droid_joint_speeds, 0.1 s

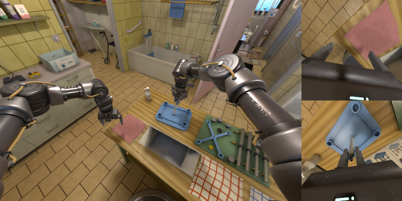R joints 95 6 -136 48 -55 32 -156, 681 -215 166, 1 0 -100, -89 -45 -1, 21. L joints 83 25 -106 81 -71 -3 146, 563 228 107, 0 0 -100, 0 -100 0, 110. Torso joints 720. Base. Camera 132 -4 735, 71 -3 -71, -5 -100 0

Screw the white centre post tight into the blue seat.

[0.00, 0.02, 0.03, 0.04, -0.01, -0.04, 0.04, 0.83, 0.00, 0.00, 0.00, 0.00, 0.00, 0.00, 0.00, 0.00, 0.000, 0.000, 0.000, 0.00]
